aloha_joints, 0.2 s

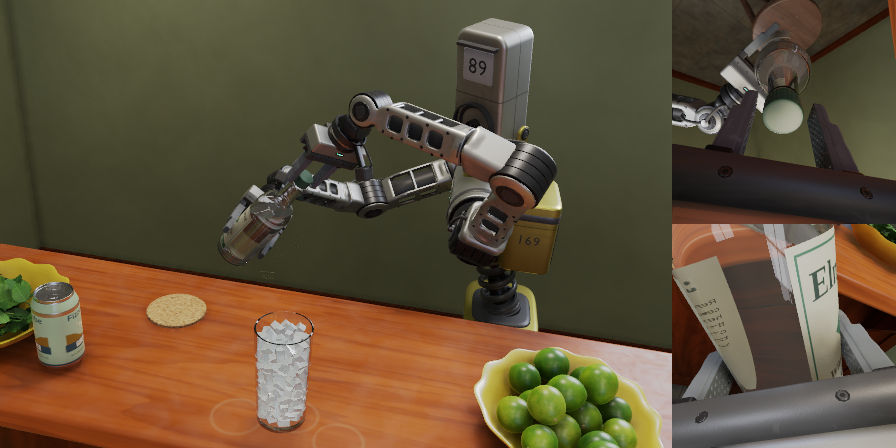R joints 64 -10 -47 64 -99 50 -75, 517 246 1127, 12 96 -27, 81 6 59, 79. L joints 17 137 12 113 -40 58 152, 391 274 1296, 59 -20 -78, 69 63 36, 46. Torso joints 441. Camera 107 1495 1816, 16 -88 -44, -98 -20 6
[0.298, 2.394, 0.209, 1.979, -0.693, 1.012, 2.650, 0.42, 1.114, -0.171, -0.817, 1.119, -1.722, 0.870, -1.310, 0.72, 0.441]

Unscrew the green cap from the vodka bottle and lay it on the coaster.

[0.298, 2.392, 0.213, 1.979, -0.693, 1.019, 2.638, 0.42, 1.114, -0.167, -0.816, 1.128, -1.721, 0.871, -1.300, 0.63, 0.442]
